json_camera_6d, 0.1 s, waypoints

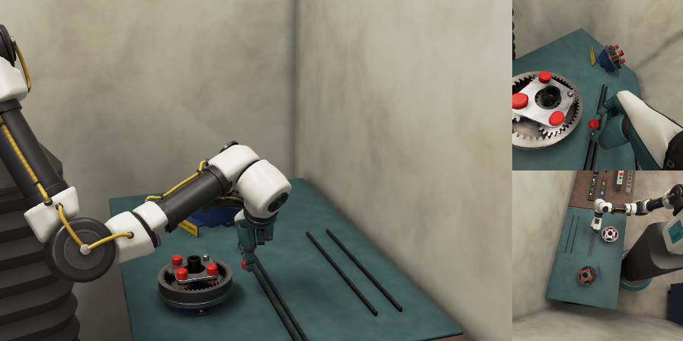R -16 175 1246, 1 93 36, -17 -36 92, 5, tips 15 33 124, 16 62 125, 7 44 66, -10 41 58, -21 40 53. Base. Camera 1491, -1 -94 -33
{"arm": {"position": [-0.016, 0.175, 1.246], "rotation": [-0.985, 0.070, -0.156, -0.171, -0.357, 0.918], "gripper": 0.005, "thumb": [0.015, 0.033, 0.124], "index": [0.016, 0.062, 0.125], "middle": [0.007, 0.044, 0.066], "ring": [-0.010, 0.041, 0.058], "little": [-0.021, 0.040, 0.053]}, "base": [0.000, 0.000, 0.000]}

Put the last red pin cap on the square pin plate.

{"arm": {"position": [-0.065, 0.138, 1.242], "rotation": [-0.987, 0.066, -0.149, -0.163, -0.353, 0.921], "gripper": 0.000, "thumb": [0.017, 0.045, 0.120], "index": [0.018, 0.050, 0.121], "middle": [0.007, 0.045, 0.064], "ring": [-0.010, 0.042, 0.056], "little": [-0.021, 0.041, 0.052]}, "base": [0.000, 0.000, 0.000]}
